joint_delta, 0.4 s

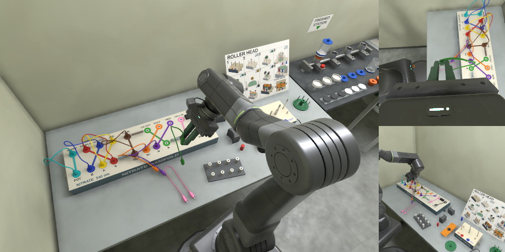R joints 17 10 95 36 82 -104, 402 -24 338, 11 58 -81, 98 -19 0, 14. Torso joints 485. Base. Camera 58 265 1009, 45 -40 -80, -61 -79 5

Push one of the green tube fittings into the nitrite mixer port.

R488632500499438358486 B500500500
